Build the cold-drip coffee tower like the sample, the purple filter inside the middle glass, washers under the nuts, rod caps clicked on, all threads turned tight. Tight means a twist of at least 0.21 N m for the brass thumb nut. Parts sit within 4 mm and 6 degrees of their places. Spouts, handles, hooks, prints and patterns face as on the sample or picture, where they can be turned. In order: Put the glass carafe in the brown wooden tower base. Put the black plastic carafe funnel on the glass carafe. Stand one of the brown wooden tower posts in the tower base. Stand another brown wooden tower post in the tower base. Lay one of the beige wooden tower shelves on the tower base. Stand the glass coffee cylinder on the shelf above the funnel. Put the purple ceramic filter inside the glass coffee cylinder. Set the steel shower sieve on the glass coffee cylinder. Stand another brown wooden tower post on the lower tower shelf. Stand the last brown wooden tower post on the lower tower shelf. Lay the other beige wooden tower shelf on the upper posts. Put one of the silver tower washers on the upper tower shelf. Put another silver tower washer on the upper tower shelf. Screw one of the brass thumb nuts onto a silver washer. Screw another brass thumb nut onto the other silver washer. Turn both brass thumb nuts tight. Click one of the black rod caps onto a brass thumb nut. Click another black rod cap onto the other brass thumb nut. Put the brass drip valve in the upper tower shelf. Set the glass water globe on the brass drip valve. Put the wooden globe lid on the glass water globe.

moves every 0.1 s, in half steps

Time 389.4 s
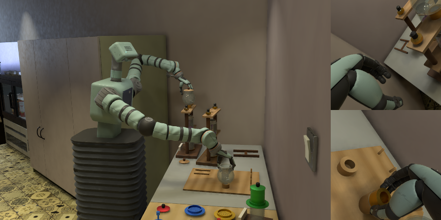C511 R570655660499600500600501505030t513517605i518560605m504560605e475596655 L533584829500600500411500545038t513486605i518436605m503436605e452528880

Rt500505500i500496500m500495500
Rt500505500i500496500m500495500
Rt500502500i500499500m500499500
Rt500506498i500498499m500499499
Rt501510498i500496499m500498499
Rt501513497i500494499m500496499
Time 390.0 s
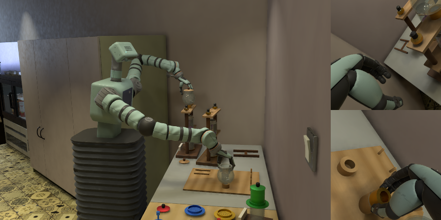C511 R570655660499600500600501505026t513520605i518558605m504558605e475596655 L533584829500600500411500545038t513486605i518436605m503436605e452528880

Rt501511497m500496498
Rt501511497i499492498m500495498
hold
hold
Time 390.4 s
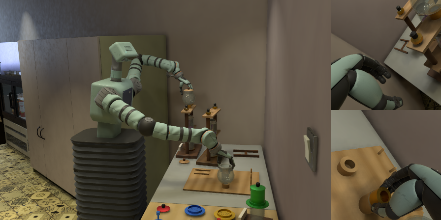C511 R570655660499600500600501505024t513521604i518558605m503557605e475596655 L533584829500600500411500545038t513486605i518436605m503436605e452528880

R496484501t500510498i500494499m500496499
R496468501t500508498i500495499m500497499
R498454498e499474486
R498444500
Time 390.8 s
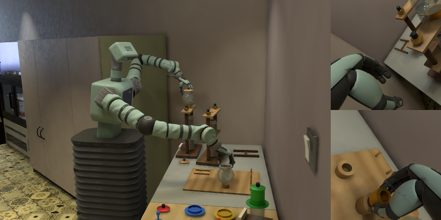C511 R570650660500600500600500505025t513520604i518558605m503557605e474593652 L533584829500600500411500545038t513486605i518436605m503436605e451528880

R499434508t500509498i500494498m501496499
R501426518t500511498i500493498
R506414531t500512498
R506406544
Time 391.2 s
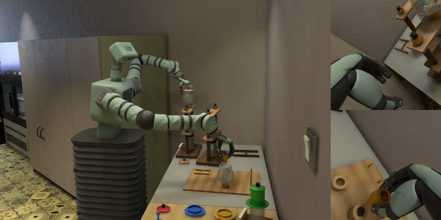C511 R571634664500600500600500505025t512520605i518558605m504557605e475586650 L533583829500600500411500545038t513486605i518436605m503436605e451528880

R505404552
R507408560t501512497
R508412566
R506414568
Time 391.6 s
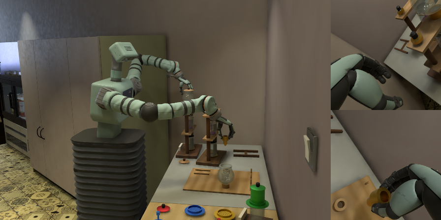C511 R572615677500600500600500505024t512521605i518558605m504558605e479577652 L533584829500600500411500545038t513486605i518436605m503436605e451528880

R503416571
R501420575
R500422577
R498426580
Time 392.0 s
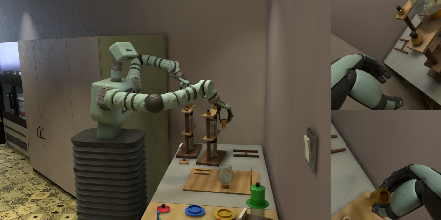C511 R573598694499600500600501505024t512521605i518558605m504558605e485568659 L533584829500600500411500545038t513486605i518436605m503436605e451528880

R494430582
R491434585
R488440590t502511497i499493498m500495498
R486446592e520458553
